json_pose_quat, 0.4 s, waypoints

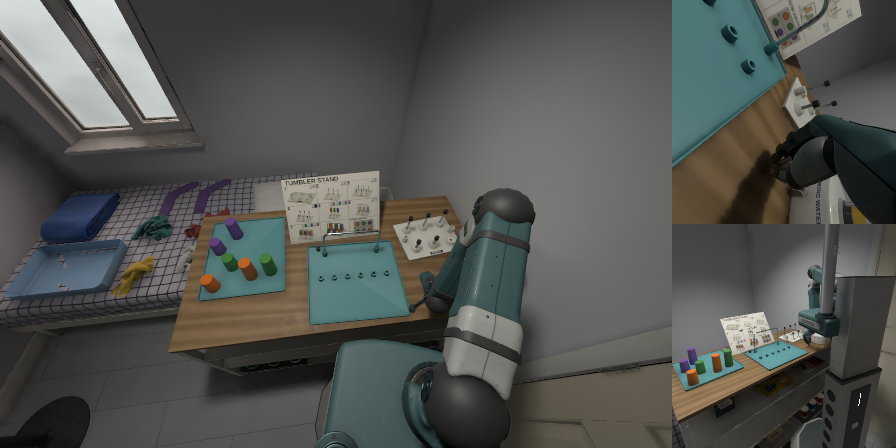R 456 -97 42, 10 -37 -92, 97 24 0, 0, tips 16 40 124, 24 55 125, 6 55 125. Base. Camera 13 188 959, 60 12 -79, 20 -98 0
{"arm": {"position": [0.456, -0.097, 0.042], "rotation": [0.155, 0.604, 0.773, -0.119], "gripper": 0.000, "thumb": [0.016, 0.040, 0.124], "index": [0.024, 0.055, 0.125], "middle": [0.006, 0.055, 0.125]}, "base": [0.000, 0.000, 0.000]}

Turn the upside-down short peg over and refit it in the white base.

{"arm": {"position": [0.455, -0.083, 0.036], "rotation": [0.127, 0.625, 0.764, -0.099], "thumb": [0.016, 0.045, 0.123], "index": [0.023, 0.052, 0.124], "middle": [0.006, 0.052, 0.123]}}
